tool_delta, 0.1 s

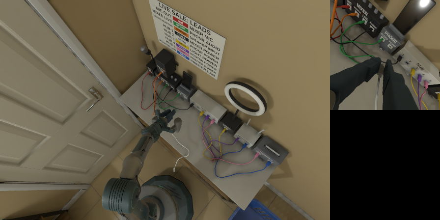R -106 1099 425, 43 57 70, 90 -28 -33, 11. Base. Camera 2046, -13 92 37, 99 14 0

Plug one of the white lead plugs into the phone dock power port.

R511498526486510516489 B500500500
